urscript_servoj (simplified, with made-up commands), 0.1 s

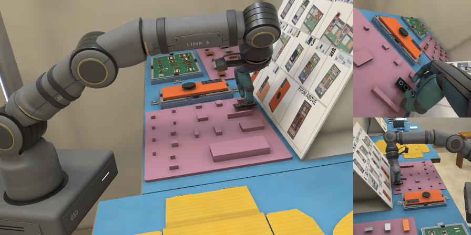R joints -1 53 19 40 23 95 -97, 539 176 24, -1 2 -100, -37 93 3, 13, tips 14 22 90, 14 57 91, 5 37 63. Torso joints 367. Base. Camera 667 -633 352, -32 86 -39, 95 28 -14
servoj([-0.0196, 0.9177, 0.3262, 0.6995, 0.4096, 1.6503, -1.6997])
rq_move(215)
set_thumb([0.014, 0.022, 0.090])
set_index([0.014, 0.057, 0.091])
set_middle([0.005, 0.037, 0.063])
set_torso([0.367])
set_base([0.000, 0.000, 0.0000])

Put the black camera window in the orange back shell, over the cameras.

servoj([-0.0157, 0.9210, 0.3273, 0.7332, 0.4053, 1.6265, -1.7289])
rq_move(214)
set_thumb([0.014, 0.022, 0.091])
set_index([0.014, 0.057, 0.092])
set_base([0.000, 0.000, -0.0001])
